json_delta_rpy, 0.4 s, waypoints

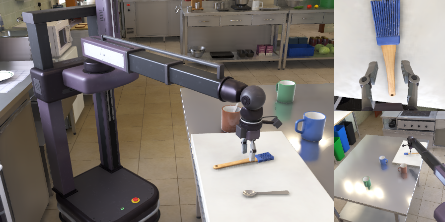R 974 -98 950, -1 0 -100, 87 -49 -1, 38. Camera 1441 -950 1517, -64 66 -40, 72 69 -2

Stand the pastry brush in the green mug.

{"arm": {"position": {"x": 0.0, "y": 0.0, "z": -16.8}}}
